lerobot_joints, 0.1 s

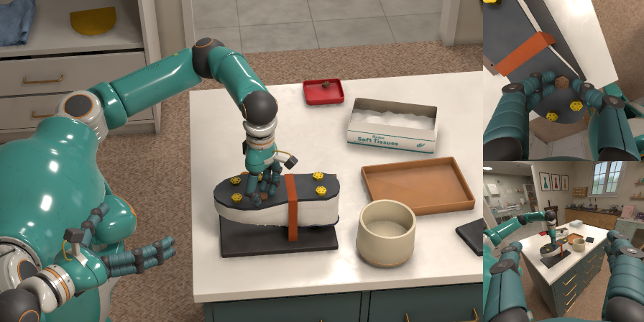R joints 39 62 53 131 -62 79 -78, 283 -250 450, 54 84 -7, 84 -54 1, 126, tips 0 -75 146, 12 74 147, -12 74 147. L joints 96 61 -63 104 -79 99 -48, 444 161 162, 0 0 -100, -41 -91 0, 25, tips 0 22 146, 12 -21 147, -12 -21 146. Torso joints 475. Base. Camera 603 -1137 1364, -12 75 -65, 99 12 -4
{"right_j1.pos": 39.1, "right_j2.pos": 62.4, "right_j3.pos": 53.2, "right_j4.pos": 131.2, "right_j5.pos": -61.8, "right_j6.pos": 79.1, "right_j7.pos": -77.7, "right_grip.pos": 100, "right_thumb_x.pos": 0.0, "right_thumb_y.pos": -74.9, "right_thumb_z.pos": 145.6, "right_index_x.pos": 11.5, "right_index_y.pos": 73.6, "right_index_z.pos": 146.7, "right_middle_x.pos": -11.5, "right_middle_y.pos": 73.6, "right_middle_z.pos": 146.7, "left_j1.pos": 96.2, "left_j2.pos": 60.6, "left_j3.pos": -62.8, "left_j4.pos": 104.2, "left_j5.pos": -78.8, "left_j6.pos": 99.2, "left_j7.pos": -48.3, "left_grip.pos": 20, "left_thumb_x.pos": 0.0, "left_thumb_y.pos": 21.8, "left_thumb_z.pos": 145.8, "left_index_x.pos": 11.5, "left_index_y.pos": -20.8, "left_index_z.pos": 146.7, "left_middle_x.pos": -11.5, "left_middle_y.pos": -20.8, "left_middle_z.pos": 146.4, "t1.pos": 475.5, "forward.pos": 0.0, "left.pos": 0.0, "turn_left.pos": 0.0}

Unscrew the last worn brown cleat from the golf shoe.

{"right_j1.pos": 39.0, "right_j2.pos": 62.3, "right_j3.pos": 53.1, "right_j4.pos": 131.3, "right_j5.pos": -61.9, "right_j6.pos": 79.2, "right_j7.pos": -77.8, "right_grip.pos": 100, "right_thumb_x.pos": 0.0, "right_thumb_y.pos": -74.9, "right_thumb_z.pos": 145.6, "right_index_x.pos": 11.5, "right_index_y.pos": 73.6, "right_index_z.pos": 146.8, "right_middle_x.pos": -11.5, "right_middle_y.pos": 73.6, "right_middle_z.pos": 146.8, "left_j1.pos": 94.8, "left_j2.pos": 60.3, "left_j3.pos": -61.3, "left_j4.pos": 104.3, "left_j5.pos": -79.5, "left_j6.pos": 100.1, "left_j7.pos": -75.8, "left_grip.pos": 20, "left_thumb_x.pos": 0.0, "left_thumb_y.pos": 21.7, "left_thumb_z.pos": 145.9, "left_index_x.pos": 11.5, "left_index_y.pos": -20.3, "left_index_z.pos": 146.3, "left_middle_x.pos": -11.5, "left_middle_y.pos": -20.2, "left_middle_z.pos": 146.3, "t1.pos": 476.0, "forward.pos": 0.0, "left.pos": -0.2, "turn_left.pos": 0.0}
